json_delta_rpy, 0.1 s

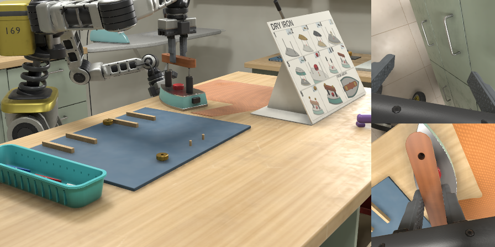R 434 -218 1045, 0 0 -100, 89 46 0, 27. L 445 195 762, 29 -30 -91, 19 -91 36, 110. Base. Camera 229 -1784 1316, 14 95 -29, 99 -15 -2

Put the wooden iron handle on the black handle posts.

{"right": {"position": {"x": -0.5, "y": -0.2, "z": -5.7}, "grip": 0.10}}
